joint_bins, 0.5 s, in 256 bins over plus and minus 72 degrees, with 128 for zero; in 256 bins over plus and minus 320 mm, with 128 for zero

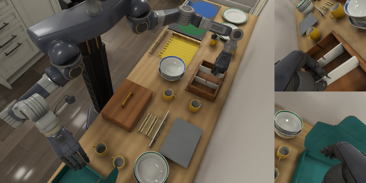R joints 90 75 -46 112 81 -100 12, 377 -401 1128, 0 0 -100, 100 0 0, 96, tips 15 -12 123, 21 106 124, 4 106 125, -13 107 122, -28 104 102. L joints 67 79 -85 45 118 -90 -100, 482 465 929, 3 -3 -100, -25 97 -4, 0, tips 15 -37 124, 23 -51 125, 5 -51 125, -10 -43 56, -22 -42 51. Torso joints 591. Base. Camera 690 -391 1877, -38 38 -84, 70 72 0

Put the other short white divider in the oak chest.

128 128 128 128 128 128 128 255 128 128 128 128 128 128 128 128 128 128 128 128 128 128 128 126 125 125 123 129 130 123 0 128 128 128 128 128 128 128 128 128 128 128 128 128 128 128 128 128 128 128
